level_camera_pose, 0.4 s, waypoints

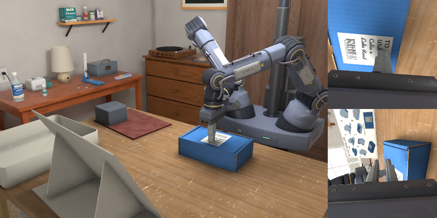R 165 431 1184, -62 37 -69, 23 93 30, 14. L 169 482 1036, 0 100 0, -60 0 -80, 0. Base. Camera 570, 0 33 94, 100 1 0
R541608546438537431523593530014 L542620509500600500440500420000 B500500500

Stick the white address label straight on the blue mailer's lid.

R521602552456539419524592531014 L548620517500600500440500420000
